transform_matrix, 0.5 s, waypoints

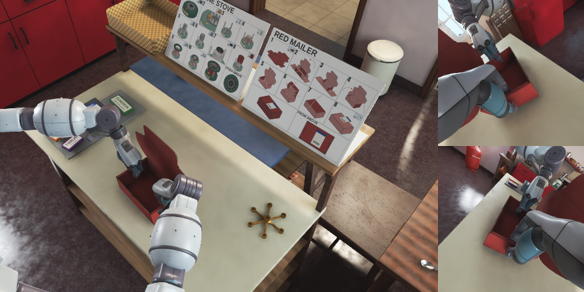R 606 -114 57, 0 1 -100, 13 99 1, 0, tips 23 47 152, 27 70 154, 9 56 79. L 623 105 41, 2 -1 -100, 2 100 -1, 0, tips 21 -44 153, 25 -69 152, 9 -57 76. Base. Camera 181 -788 1302, 47 45 -76, 69 -72 0
right matrix: -0.992 0.130 0.004 0.606 0.130 0.991 0.010 -0.114 -0.003 0.010 -1.000 0.057; gripper: 0.000; thumb: 0.023 0.047 0.152; index: 0.027 0.070 0.154; middle: 0.009 0.056 0.079
left matrix: -1.000 0.018 0.023 0.623 0.018 1.000 -0.010 0.105 -0.023 -0.010 -1.000 0.041; gripper: 0.000; thumb: 0.021 -0.044 0.153; index: 0.025 -0.069 0.152; middle: 0.009 -0.057 0.076
base: 0.000 0.000 0.000

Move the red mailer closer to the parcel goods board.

right matrix: -0.996 0.088 0.002 0.621 0.088 0.996 0.008 -0.113 -0.001 0.008 -1.000 0.073; thumb: 0.027 0.057 0.148; index: 0.027 0.056 0.148
left matrix: -1.000 -0.018 0.020 0.630 -0.019 1.000 -0.008 0.107 -0.020 -0.008 -1.000 0.061; thumb: 0.023 -0.061 0.148; index: 0.026 -0.066 0.150; middle: 0.009 -0.055 0.079
